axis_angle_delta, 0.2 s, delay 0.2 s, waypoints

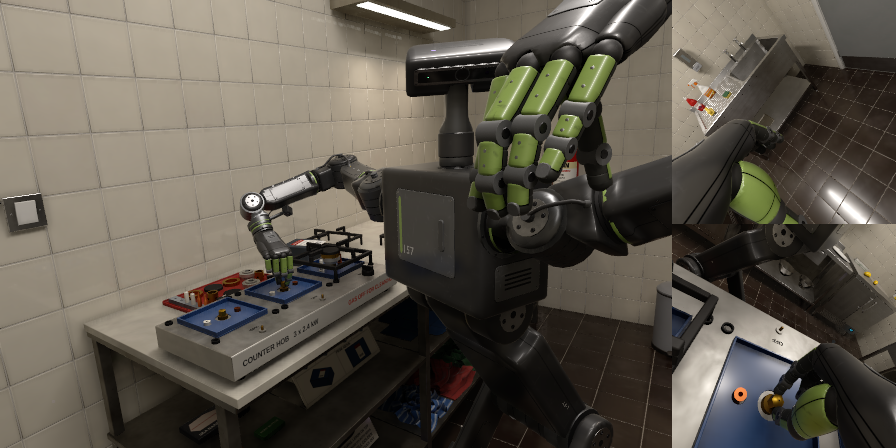R 223 -446 959, 0 2 -100, -17 99 2, 2, tips 11 35 124, 20 59 125, 7 45 72, -10 41 63, -22 40 57. L 324 427 1302, 0 0 -100, -100 0 0, 96, tips 15 12 123, 21 -106 124, 4 -106 125, -13 -107 122, -28 -104 102. Base. Camera 598 635 1350, -44 -87 -21, -88 46 -6

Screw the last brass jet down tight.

right position: 0.0 0.0 0.0; gripper: 0.3; thumb: 0.6 -0.3 0.0; index: -0.5 0.2 0.0; middle: 0.0 0.0 0.0; ring: 0.0 0.0 -0.1; little: 0.1 0.0 -0.1
left position: 0.1 0.0 0.0
base: 0.0 0.1 0.0
